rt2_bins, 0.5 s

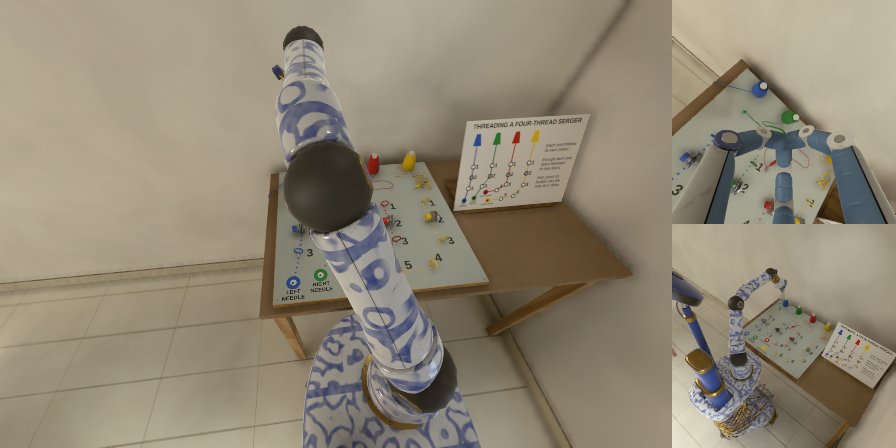R 679 143 1076, 58 1 -82, 22 -96 15, 0, tips 0 -5 135, 6 5 135, -7 4 135. Base. Head -7 51. Camera 15 142 1430, 62 -7 -78, -11 -99 0

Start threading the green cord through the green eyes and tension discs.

0 128 141 126 128 128 128 255 128 128 128 128 128 128 128 128 128 128 128 128 128 128
